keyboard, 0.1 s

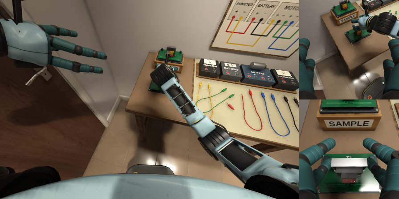R 89 431 481, 19 60 78, 97 0 -24, 40, tips 19 -28 131, 19 28 131, -19 35 132, -19 -34 132. L -168 175 270, 54 57 62, 73 4 -68, 112, tips 19 66 131, 19 -66 131, -19 -66 131, -19 66 131. Base. Camera 556, 0 83 56, 100 0 0

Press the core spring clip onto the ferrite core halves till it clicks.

R> f5
